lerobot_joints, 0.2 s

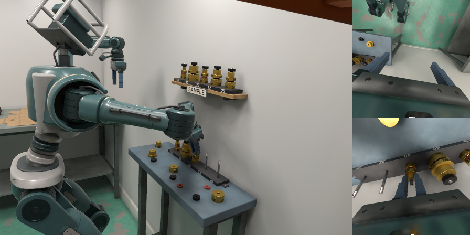R joints 83 40 -91 100 -113 75 -121, 536 -159 72, 35 2 -94, -7 100 0, 19. L joints -3 123 31 123 132 -92 44, 303 286 313, 0 0 -100, 0 100 0, 110. Torso joints 346. Base. Camera -48 -1029 494, 46 85 -25, 88 -47 6
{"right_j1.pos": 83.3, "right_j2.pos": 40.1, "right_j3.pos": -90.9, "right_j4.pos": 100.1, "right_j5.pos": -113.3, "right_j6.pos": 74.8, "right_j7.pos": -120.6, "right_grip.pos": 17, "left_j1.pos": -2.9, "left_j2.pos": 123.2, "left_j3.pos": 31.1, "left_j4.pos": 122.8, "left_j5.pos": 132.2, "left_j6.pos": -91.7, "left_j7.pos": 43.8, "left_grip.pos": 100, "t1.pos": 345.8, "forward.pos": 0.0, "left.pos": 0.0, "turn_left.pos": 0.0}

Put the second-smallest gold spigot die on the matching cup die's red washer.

{"right_j1.pos": 83.2, "right_j2.pos": 40.3, "right_j3.pos": -90.9, "right_j4.pos": 100.3, "right_j5.pos": -113.5, "right_j6.pos": 74.8, "right_j7.pos": -120.5, "right_grip.pos": 26, "left_j1.pos": -2.9, "left_j2.pos": 123.3, "left_j3.pos": 31.1, "left_j4.pos": 122.8, "left_j5.pos": 132.2, "left_j6.pos": -91.7, "left_j7.pos": 43.8, "left_grip.pos": 100, "t1.pos": 345.7, "forward.pos": -0.1, "left.pos": 0.0, "turn_left.pos": 0.0}
